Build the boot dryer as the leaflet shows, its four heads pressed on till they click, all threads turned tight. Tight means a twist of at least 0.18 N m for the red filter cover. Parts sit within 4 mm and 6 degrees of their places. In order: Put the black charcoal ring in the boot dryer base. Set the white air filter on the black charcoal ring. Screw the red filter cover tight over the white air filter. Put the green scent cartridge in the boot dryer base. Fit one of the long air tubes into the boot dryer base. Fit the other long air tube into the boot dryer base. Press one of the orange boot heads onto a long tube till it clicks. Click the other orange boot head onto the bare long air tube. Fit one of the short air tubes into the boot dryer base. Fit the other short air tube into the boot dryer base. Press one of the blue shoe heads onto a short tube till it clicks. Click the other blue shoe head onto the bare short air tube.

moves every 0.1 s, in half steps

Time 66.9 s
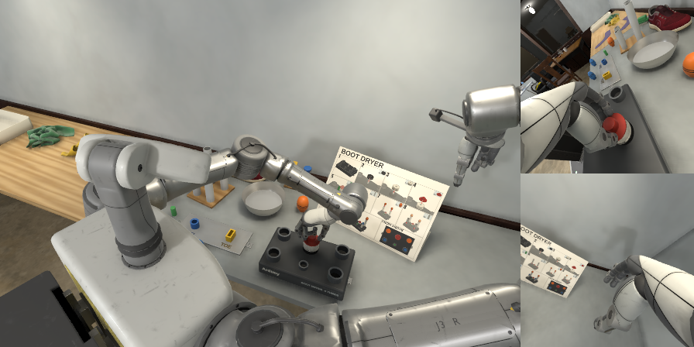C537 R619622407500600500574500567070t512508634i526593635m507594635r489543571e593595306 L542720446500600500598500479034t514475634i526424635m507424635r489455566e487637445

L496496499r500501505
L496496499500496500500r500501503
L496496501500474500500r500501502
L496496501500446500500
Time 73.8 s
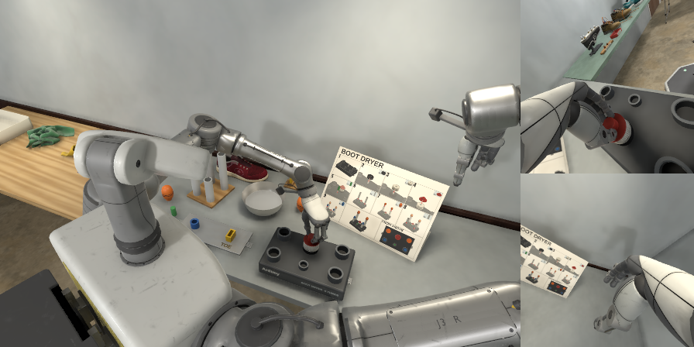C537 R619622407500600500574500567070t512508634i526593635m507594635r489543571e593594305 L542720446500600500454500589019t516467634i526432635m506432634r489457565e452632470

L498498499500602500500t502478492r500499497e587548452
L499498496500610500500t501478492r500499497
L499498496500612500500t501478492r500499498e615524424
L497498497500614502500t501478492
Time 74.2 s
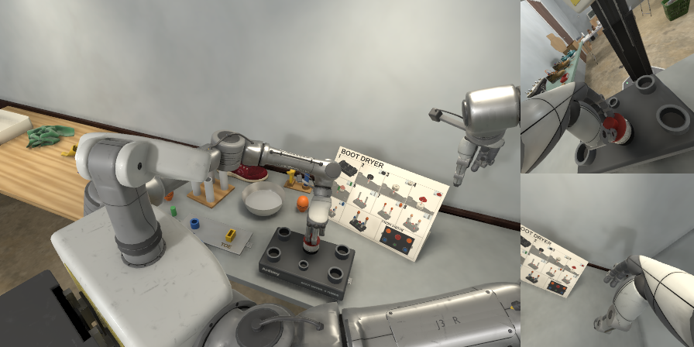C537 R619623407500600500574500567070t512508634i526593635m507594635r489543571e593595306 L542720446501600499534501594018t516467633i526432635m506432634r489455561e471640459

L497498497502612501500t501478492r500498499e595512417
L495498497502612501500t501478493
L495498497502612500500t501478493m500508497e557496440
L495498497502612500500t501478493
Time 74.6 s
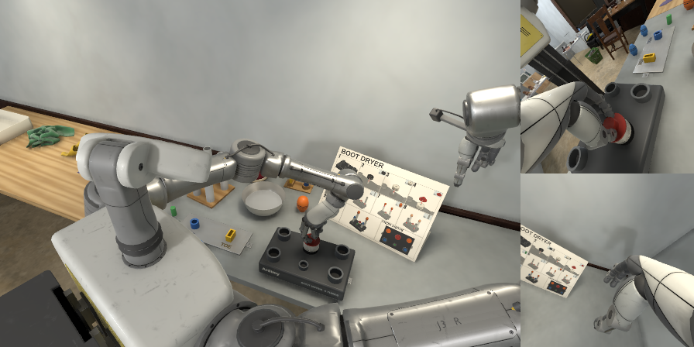C537 R620622407500600500574500567070t512508634i526593635m507594635r489543571e593595306 L542720446500600498592500538019t516467634i526433635m506432634r489453560e485640446

L495498497504608499500t501478492
L495498497504590499500t501477492e513488493
L496498499502564501500t501484495i498507498m500505498
L496498499502534501500t500495499i499502499m500502499
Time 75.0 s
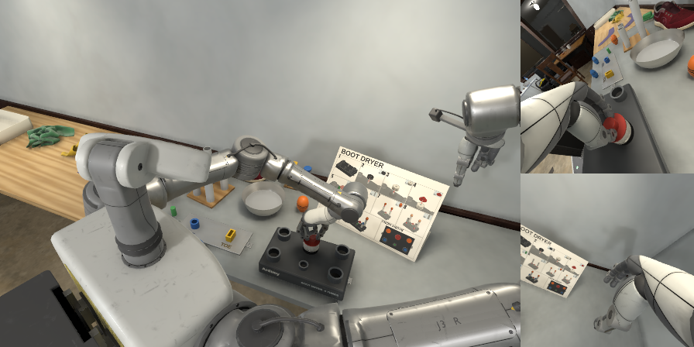C537 R619622407500600500574500567070t512508634i526593635m507594635r489543571e593595306 L542720446499600499598500481019t516468634i526432635m506432634r489453560e487637445

Lt500501500i500499500m500499500
L496498499500502498500
Lt500501500i500499500m500499500
Li500499500m500499500
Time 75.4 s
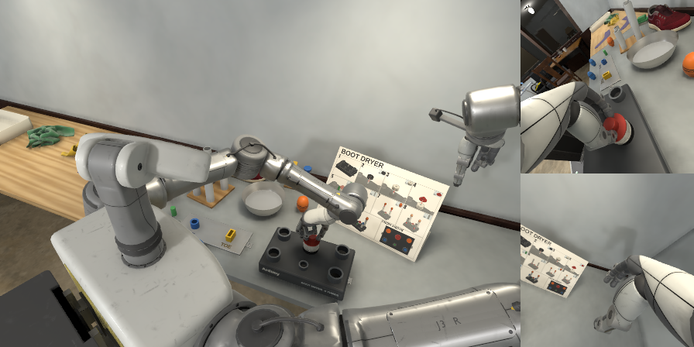C537 R619622407500600500574500567070t512508634i526593635m507594635r489543571e593595306 L542720446500600499598500479023t515470634i526431635m506431635r489453560e487637446

Lt500503500i500497500m500496500
Lt499505500i500495500m500495500r500502503
Lm500495500r500503507
Lt500502500r500503507
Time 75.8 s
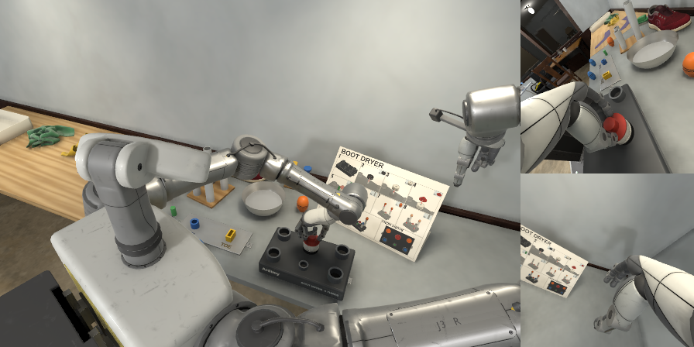C537 R619622407500600500574500567070t512508634i526593635m507594635r489543571e593595306 L542720446500600499598500479033t514475634i526426635m506426635r489456565e487637446

Li500498501m500498501r500501506
Lr500500504
L498496499500494500500r500500503
L498496499500474500500r500500502
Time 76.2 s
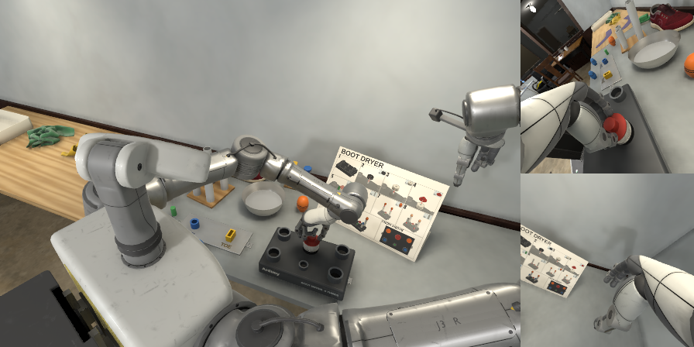C537 R619622407500600500574500567070t512508634i526593635m507594635r489543571e593595306 L542719446500600499599500483034t514475634i526424636m506424636r489457570e487637445

L496496499500448500500
L496496501500418500500
L496498501500398500500e501514496
L496500501500392500500
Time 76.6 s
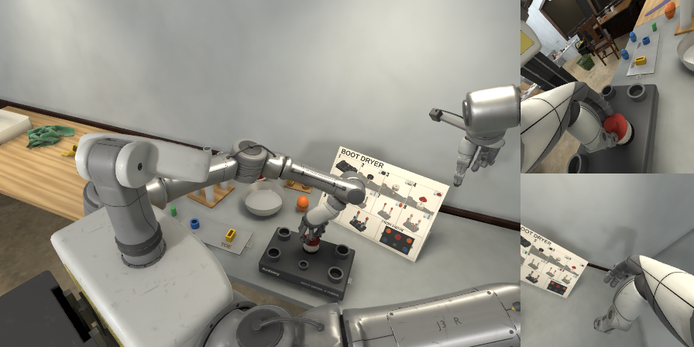C537 R619622407500600500574500567070t512508634i526593635m507594635r489543571e593595306 L542719446500600500589500546034t514475634i526424636m506424636r489456571e487640445

L496496501500390500500
L494498500498388500500e449508552
L494498500500390498500
L496496501500390498500e414492569
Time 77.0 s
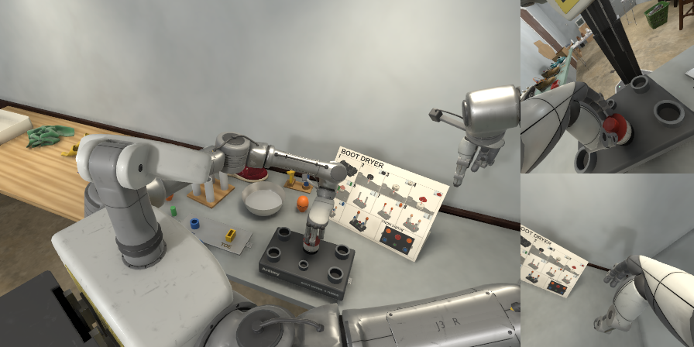C537 R619622407500600500574500567070t512508634i526593635m507594635r489543571e593595306 L542719446499600501526499597034t514475634i526424636m506424636r489456571e474640457

L496496501498388499500t500499501i499504500m500502500
L496498499500388498500t501495501i499507500m500506500e403478559
L496500499499394496500t501492500i500510500m500509500
L496500499499414496500t502490500i500508500m500511500e440462531
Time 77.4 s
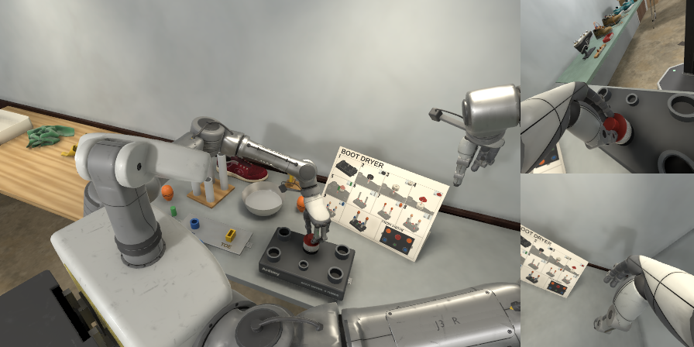C537 R619622407500600500574500567070t512508634i526593635m507594635r489543571e593595306 L542720446499600500448499586022t515470635i526431636m506431636r489456571e455634469

L495500497497438497500t501495500i500502500m500506500
L495500497499468496500t501494498i499505498m500502498
L495500497500490498500t502483495i498509497m500506496r500500498
Lt503474490i498513495m500510494r500500497
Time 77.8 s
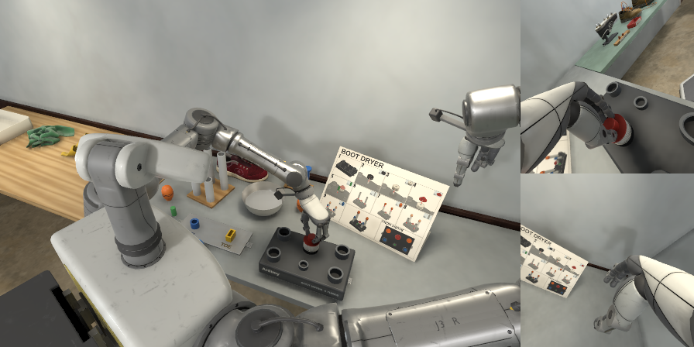C537 R619623407500600500574500567070t512508634i526593635m507594635r489543571e593595306 L542720446499600499431500573020t515469635i526433636m507433635r489456570e450628472

Lt503473490i498513495m500511495r500500497
L495498497500506498500t503473490i498514495m499512495r500500497
L495498497502528500500t503474491r500500497
L498498499502554500500t503474491r500500497e535544483
